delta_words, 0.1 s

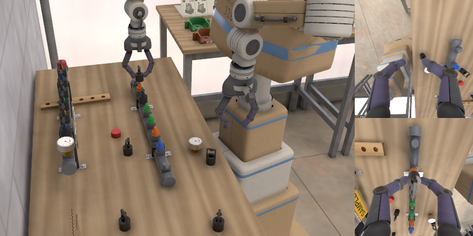R -130 719 1341, 0 100 0, 97 0 24, 24, tips 0 -20 145, 0 21 146. L 164 660 956, 0 100 -1, -97 -1 -25, 35, tips 0 26 146, 0 -26 147. Base. Camera 840, 0 56 83, 100 -1 0

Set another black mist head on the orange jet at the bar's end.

R down 7 near 1 tipaway 1 ccw 1 close 15t500516494i500477490 L tipaway 0 open 1t500501500i500499500 B500500500
